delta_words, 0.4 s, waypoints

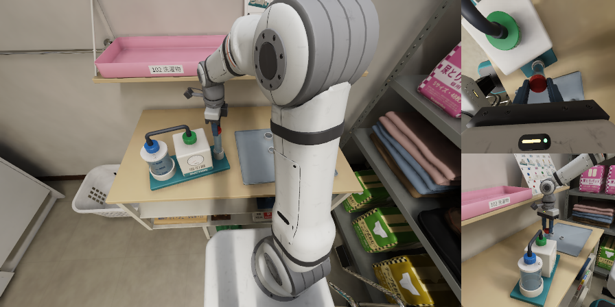R -55 480 504, 0 100 1, 14 -1 99, 35. Camera 1443, 0 78 62, 100 0 0

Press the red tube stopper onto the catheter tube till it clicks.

R right 1 down 15 away 1 close 35
